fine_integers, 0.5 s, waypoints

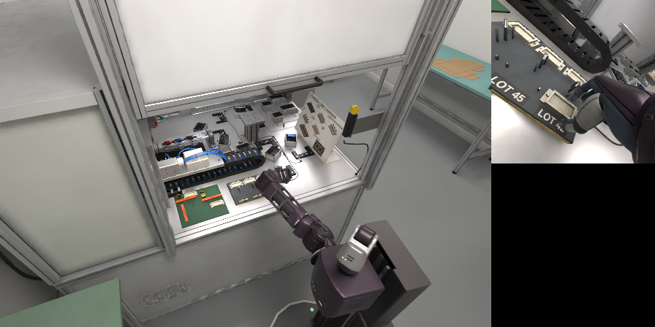R 82 -697 37, 6 1 -100, 17 -99 0, 25, tips 13 14 104, 13 66 105, 5 38 53, -8 34 47, -18 35 43. Base. Camera 460 328 1252, -16 -71 -69, -98 22 0
8250,-69699,3745,-31273,-2683,-936,2489,1263,1411,10388,1315,6554,10489,513,3765,5269,-829,3426,4737,-1818,3470,4290,0,0,0

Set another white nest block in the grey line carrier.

14542,-69058,9745,-31283,-2649,-951,2487,1275,1371,10390,1316,6585,10491,513,3690,6014,-824,3433,5202,-1833,3342,4796,-1,4,-4
